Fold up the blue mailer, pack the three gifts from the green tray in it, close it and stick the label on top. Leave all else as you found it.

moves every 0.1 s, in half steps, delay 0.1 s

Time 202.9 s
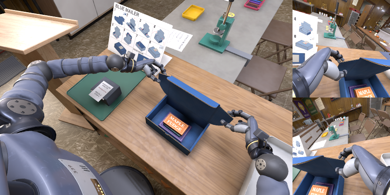C558 R575652319445557561574500567031t515524625i524570625m506569625r490540566l478539559e562637197 L511652373570558457447500415031t515477624i524430625m506430625r490460567l478460560e385627361

Rt500506500i500497501m500495500 Lt500495500i500504500m500504500
Rt500506500i500496500m500495500 Li500504500m500504500
Rt500505500i500494500m500495500 Lt500496500i500504500m500504500
Rt500505500i500494500m500495500 Lt500496500i500504500m500504500
Rt500505500i500495500m500495500 Li500504500m500504500
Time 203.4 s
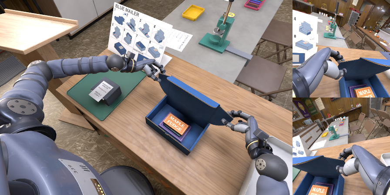C558 R575652319445557561574500567019t515531625i524565626m506563625r490540566l478539559e562637197 L511652373570558457447500415021t515471624i524435625m506435625r490460567l478460560e385627361

Rt500505500i500494500m500495500 Lt500497500i500504500m500504500
Rt500505500i500494500m500495500 Lt500497500i500504500m500504500
Rt500505500i500494500m500495500 Lt500496500i500505500m500504500
Rt500505500i500493500m500495500 Lt500496500i500505500m500504500
Rt500506500i500493500m500495500 Lt500496500i500505500m500504500
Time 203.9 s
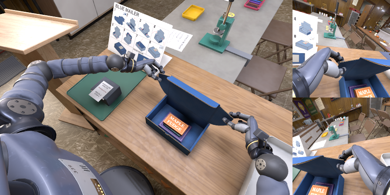C558 R575652319445557561574500567002t515538625i524555626m506555626r490540566l478539559e562637197 L511652373570558457447500415008t515466624i524443625m506442625r490460567l478460560e385627361

Rt500505498i499497499m500498499 Lt500496500i500505500m500504500
Rt502516493i498493496m499493496r500500497l501500498 Lt500496500i500505500m500505500
Rt503527486i496488493m499488492 Lt500496500i500505500m500505500
Rt504531484i497487492m499487492r500500497l501500497 Lt500499500i500501500m500502500
Rt504530485i497486493m499486492r500500497 Lt501490496i498505497m499504497r500500498l500500499
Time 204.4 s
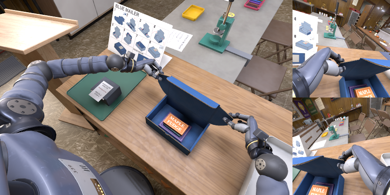C558 R575652320445557561574500567000t515541624i523553625m507554625r490540564l479539558e562637197 L511652373570558457447500415001t515462625i524447626m506446626r490460567l478460560e385627361

Rt504528486r500500497l501500498 Lt502478491i497510495m499508495r500500497l500500497
Rr500500497l500500498 Lt503470485i496515493m499513492l501500497
Rt503529486r500500497l500500498 Lr500500497
Lr500500497l501499498
Ri494487494r500501497l500501498 Ll501500498
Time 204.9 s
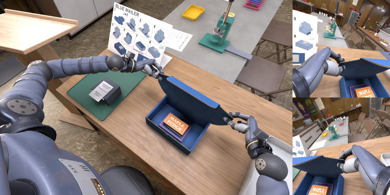C558 R575653320445557561574500567000t516541624i526552625m509554625r490540560l479540554e562637197 L511653373569558457447500415000t516460624i525448625m509447624r490460563l479460557e385627361

R500498498 L500498498m496513493r500500497l500500498
R498500496500502500500 L498500496r500500497l500500498
R496500494500514500500t504529486i498486494m496485492r500501498l500501498 L496500492500488500500
R492500492500528500500 L492500490500472500500t503472486r500499497l500499498
R488500489500536500500 L493500486500464500500
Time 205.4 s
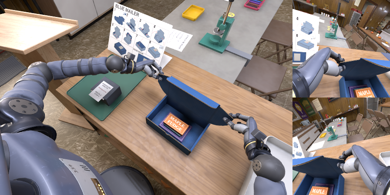C558 R574653319452558566580500559000t515542624i524553625m506554625r490541557l478541551e561637194 L510653372573558464455500410000t516460623i525448625m508447625r490460559l479460553e384631359

R486500489500538502500r499502499 L493500486500460500500
R484500491500538502500e470540499 L493500484500460500500m497514492r500499499l500499498
R482502491500538500500e468544506 L493500482500462500500
R478502491500538500500 L493500478500462500500
R472502491500538500500 L493502474500462500500t506473487m501516491r499499499
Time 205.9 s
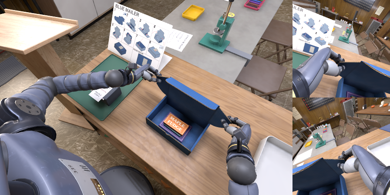C558 R572652317474557578595500532000t514542624i524552625m505555626r490543556l478541551e555645193 L509652369581557488486500401000t513459623i525450625m503445626r490459557l478458551e387643352

R468500492500538500500t506528486i496488494m500482490 L496502468500462500500
R464500496500538502500 L498502464498462500500e560554463
R458500500500538502500 L504502458498462500500e572552461
R454502506500538500500 L512500457500464500500
R453500512500538500500 L518500457500464500500t508473487i494515493m502516491r500499500
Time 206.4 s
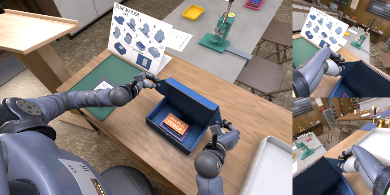C558 R564652314506557582600500493000t515542624i524554625m505554625r490543556l478541551e540662205 L508652361580557520525500403000t514459623i525448625m503447625r490458556l478458551e404660341

R455500518500536502500i496485493m500484491e454532580 L524502459500464500500
R459500522500532502500 L528500461500468502500
R465502524500528500500i496483493m500487493 L528500465500472502500i491517491m500511493
R471502523498522500500 L525498475500478500500e568516453
R475502519498516500500 L521500481500482500500t503470485i492519490m500509495e552514454
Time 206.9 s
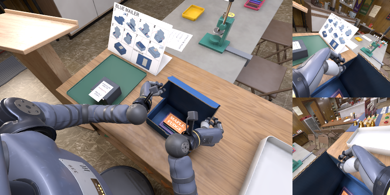C558 R557652317529557577594500465000t517541624i525555626m503552624r490543556l478541551e531667220 L512652355571557542551500414000t517461624i526447626m504450623r490457556l478458551e423666331

R476506507500508500500 L507508478500492500500e522512467
R472514493502500500500 L493516472502500498500
R469520484504494498500t501529485m501488493 L485522469502506496500e469518473
R469524482506492496500 L483526469502508496500e458522462
R471530483508490496500 L483532469504510494500t504472486i497520491e451520468
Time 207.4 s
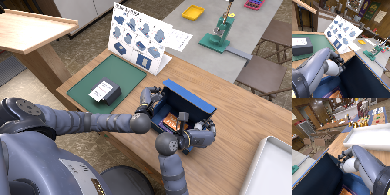C558 R553654315536554576591500458000t518541624i527555626m502551624r490543556l478541551e526669222 L510654350569553548557500418000t516460624i522446626m503449624r490457556l478458551e426670323

R473534485510488496500 L485534471504510490500e445514481
R475538485512488497500t499529486i493482492 L487538473505512488500e440506493
R477542487512486497500 L487540475507514486500
R477546487512484497500 L489544477507516486500
R480548489514484497500t499528486m504486492 L493546480507516488500t501472487m502511494
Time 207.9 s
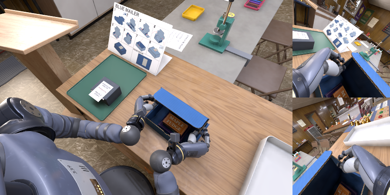C558 R548661308533539586593499464000t517541624i525556626m501552624r490543556l478541551e523671203 L504662345579538548552500415000t517460624i525446626m503449624r490457556l478458551e408673317

R484548491512484499500i494480491e505492444 L497544482504516490500
R486546495510484498500e508490454 L501542484502516490500
R486544501 L505538486500514494500
R484544505498490504500 L507538486
R484544507 L509538486498510504500t500472487i493522490m499513493
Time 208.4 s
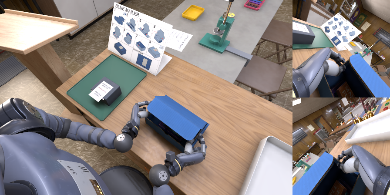C558 R546669305530528591595499469000t516541624i527556626m503554625r490543556l478541551e523670193 L502669341584528546548500412000t517460624i526445626m506446626r490457556l478458551e399672317

R486544507 L511538488
R490534510 L510530492
Rt500528486i492479490m502483490 Lt502473487i495522490m501514492
hold
Lm502514491
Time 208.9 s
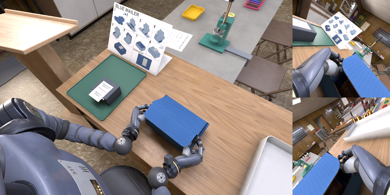C558 R545673304530529591595499469000t516541624i525556626m506555626r490543556l478541551e521670191 L501673341585528545547501412000t515460624i524444626m501448625r490457556l478458551e397672316

Rt499528487i494478490m499485492 Lm504515491
R494510510 L510508494i495523489m502514491
Rt499523490i496482492m499488494 Lt499478490i496519492m498510495
R498506506t501509497i499493497m503495497 L506502498t500491497i499508497m500504498
R502502504t501499500i500501500m503501500 L504496502t500501500i499499500m501499500e495492518
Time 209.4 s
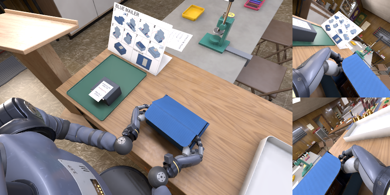C558 R545673304529529591595499470000t516541624i526557626m504555626r490543556l478541551e521670191 L501674341584530545547500412000t518461624i528445626m506447625r490457556l478458551e397672316

R504496504t500498500i499502500m502502500 L504490502t499502500i497498500m501497501e495490520
R506492500t499497500i499502500m501503500 L502488504t499503500i498497500m501496500
R504492494t500496500i500503500m501505500 L494488502t500504500i500496500m500495500
R501488488t499487500i500510499m500512500r500499502l501498502 L488486497t499511500i499488499m500487500r500502504l500501501
R495482474t499476500i499514499m500517500r500498506l501498505e509490478 L476484491i499487499m499486500r500501503l501502505
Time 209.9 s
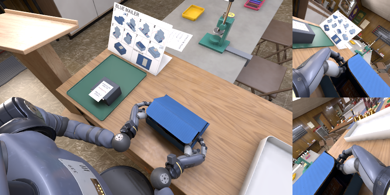C558 R546671304526531591596500472009t516536624i525560626m507559625r490543556l478541551e523669190 L500671342585530542544500410009t517465624i524440627m507442625r490457556l478458551e396671319

R490478461t499473500i499520500m500523500r500499505l500499504e510486466 L465478484t499508500i499492499m500491500r500503504l500502504
R488476453500496500500t499475500i499524500m500521500r500499503l500499503 L455476482500504500500i500498499r500501505l501502504
R492476452500492500500t500485500m500517500r500498503l500500502 L453476486500508500500i500502500m500501500l500501505
R518484455494482502500t500493500r500498504 L462488508498516508500r500500504l501500504
R546492462486472501500l501500502 L473502531493522514500i500501500e447446564
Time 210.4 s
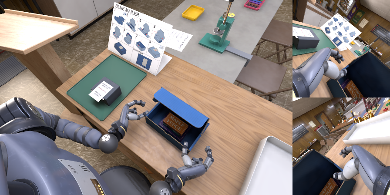C558 R544665293522531592597500477070t515504625i524589626m507589626r490540562l478539556e526664180 L490665338587531538540500408029t516474624i523431625m507431625r490460563l478461558e387668319

R560494469482466501500 L480510543491524518500r500500502
R559490477482464501500r500501501l501500502e585380444 L482512547491526520500
R553482490482466499500r500501501e574390467 L480510545493526522500
R546476506480468497500l500500502e563408489 L480508545493526522500
R541470524478468495500l500500501 L488508543493528522500
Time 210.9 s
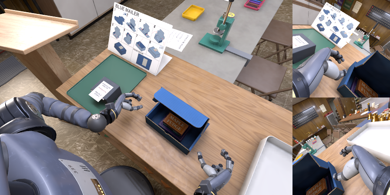C558 R559662288492548587599498510073t515503625i524591626m507591626r490540566l479539559e550633165 L484669349586550512516498401028t516474624i523431625m506431625r490460566l479461559e371645341

R538464536478468495500 L494506542493528522500
R536460540478470495500 L498504540493524522500
R534460542478470495500 L500504536495522522500
R532460542478470493500 L504502532497522522500
R528458543478470493500 L509502530497522524500
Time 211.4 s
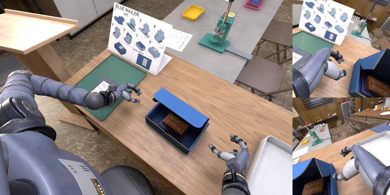C558 R567653298472565571592498538073t515503625i524591626m507591626r490540566l479539560e561621174 L483671358574566491494493400028t516474624i523431625m506431625r490460566l479461559e368627351

R520458543478472493500 L510500533495522524500
R510458543476472491500 L512500533495522524500
R496456544475474489500 L513502531495522522500
R486454547473476489500 L513502529497522522500
R476454547471478487500e528474589 L515502529497522522500
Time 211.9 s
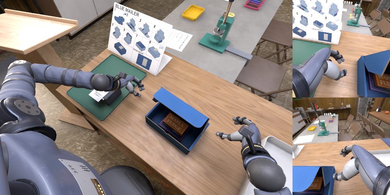C558 R569643308464579550581500558073t515503625i524591626m507591626r490540566l479539560e568616186 L485671365558578476478487403028t516474624i523431625m506431625r490460566l479461559e371622356

R466452546471478487500e526464591 L517502527495522520500
R460454544471480485500 L519502525495520518500
R456460544471482483500 L523504523495520516500
R448466546473486483500 L535506526495524516500
R440476549473486483500 L549510530491530518500
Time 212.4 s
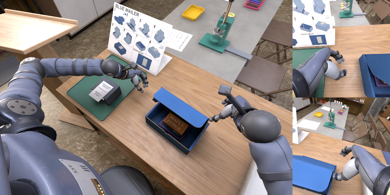C558 R557631319472594518569507572073t515503625i524591626m507591626r490540566l479539560e574606217 L491672373536585461461476411028t516474624i523431625m506431625r490460566l479461559e383624362

R425492553475488479500 L565514529489534516500e591518520
R413506556477490475500 L577516526488534509500
R405514556479492475500 L583518520486530505500
R405516552481492477500 L585518516486528503500
R436512533489496483500 L584518512486528501500
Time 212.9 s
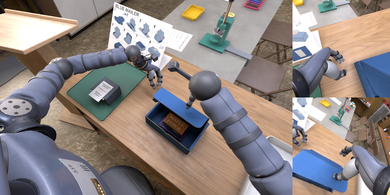C558 R535632332492600496564509576073t515503625i524591626m507591626r490540566l479539560e565599248 L510677379514581443439462430028t516474624i523431625m506431625r490460566l479461559e411629366

L582520504486526499500
L579520488488520495500
R504500496 L576518470490514492500
L568520453491508488500
L563520445489504483500
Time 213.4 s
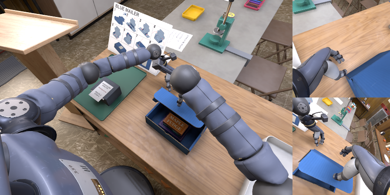C558 R533633334495600494564508576073t515503625i524591626m507591626r490540566l479539560e563598251 L531681373508573432426458447028t516474624i523431625m506431625r490460566l479461559e435633361

L561520439489502481500
L561520437489502481500
L559520437489502483500e533522472
L555516443491502486500
L536512462494502490500
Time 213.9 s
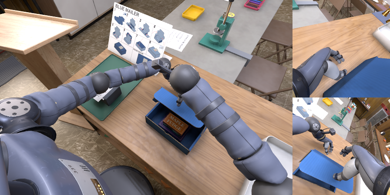C558 R532633334495600494564508576073t515503625i524591626m507591626r490540566l479539560e563598251 L546686359516565425419465452028t516474624i523431625m506431625r490460566l479461559e443638354

L517506481496500494500
L506502494
hold
L500500500
hold
L498498500
